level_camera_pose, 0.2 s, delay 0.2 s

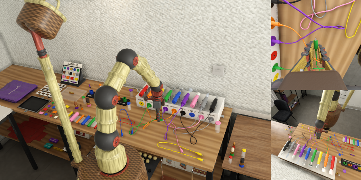R 30 1224 1405, 0 100 0, -23 0 -97, 12. Base. Camera 1319, -6 57 82, 99 11 0
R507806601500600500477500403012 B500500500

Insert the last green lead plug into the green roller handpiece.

R506788605500600500542500409000
